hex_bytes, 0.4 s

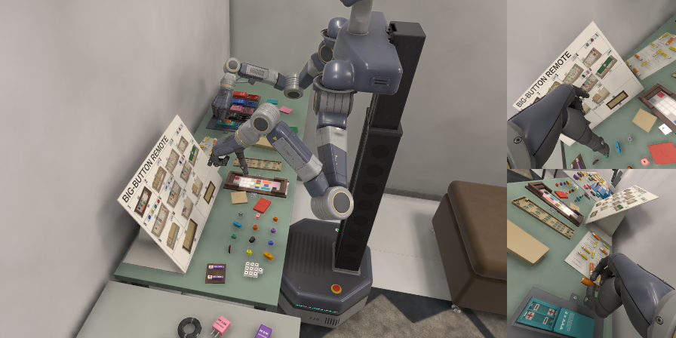R -98 848 1357, -3 100 -8, -27 -9 -96, 2, tips 17 34 106, 19 58 108, 6 45 64, -10 42 57, -21 41 52. L -60 711 876, -1 100 0, 96 1 -29, 72, tips 15 12 123, 15 -106 124, 6 -44 74, -10 -40 66, -22 -39 60. Base. Camera 915, 2 63 77, 100 -3 0

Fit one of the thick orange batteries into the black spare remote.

94437B80D8A280F76BFFA8008008008008008008008008008008008008008008008008008008008008003FC800800800800800800800800800800800800800800800800800800
